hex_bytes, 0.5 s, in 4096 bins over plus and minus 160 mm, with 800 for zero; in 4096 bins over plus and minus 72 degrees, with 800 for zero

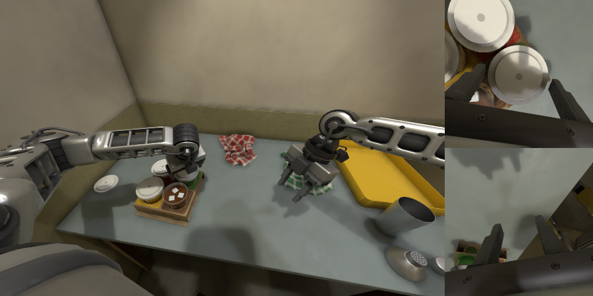R 190 375 250, -28 95 -14, 43 -1 -90, 48. L -130 425 365, -20 93 31, 84 0 55, 95. Base. Camera 532, 0 66 75, 100 0 0

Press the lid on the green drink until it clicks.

8008008008008008008F486A80679B7FA6237FE22F800800800
